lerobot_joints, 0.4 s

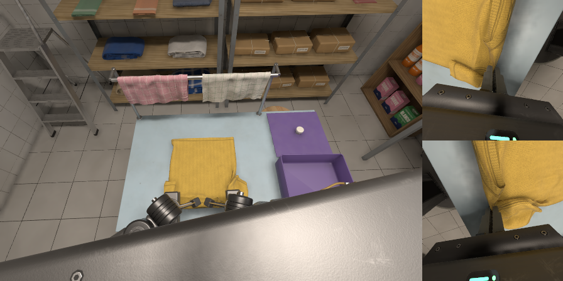R joints 12 28 -85 117 20 -91 -15, 247 -118 26, 23 -4 -97, 96 -16 23, 4. L joints 2 21 -65 113 10 -87 -42, 283 84 26, 23 -4 -97, -96 16 -24, 4. Torso joints 928. Base. Head -12 60. Camera 115 -14 787, 49 -10 -87, -21 -98 0
{"right_j1.pos": 11.8, "right_j2.pos": 28.1, "right_j3.pos": -85.5, "right_j4.pos": 117.0, "right_j5.pos": 20.4, "right_j6.pos": -91.3, "right_j7.pos": -15.3, "right_grip.pos": 3, "left_j1.pos": 2.2, "left_j2.pos": 21.1, "left_j3.pos": -64.8, "left_j4.pos": 113.2, "left_j5.pos": 9.7, "left_j6.pos": -87.2, "left_j7.pos": -42.3, "left_grip.pos": 3, "t1.pos": 927.9, "forward.pos": 0.0, "left.pos": 0.0, "turn_left.pos": 0.0, "pan.pos": -12.0, "tilt.pos": 60.0}

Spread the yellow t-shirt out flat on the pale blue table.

{"right_j1.pos": 3.4, "right_j2.pos": 25.7, "right_j3.pos": -74.0, "right_j4.pos": 115.6, "right_j5.pos": 22.5, "right_j6.pos": -91.1, "right_j7.pos": -27.6, "right_grip.pos": 1, "left_j1.pos": -1.5, "left_j2.pos": 18.0, "left_j3.pos": -58.5, "left_j4.pos": 111.4, "left_j5.pos": 8.8, "left_j6.pos": -89.0, "left_j7.pos": -47.9, "left_grip.pos": 2, "t1.pos": 927.9, "forward.pos": 0.1, "left.pos": 0.0, "turn_left.pos": 0.0, "pan.pos": -12.1, "tilt.pos": 59.9}
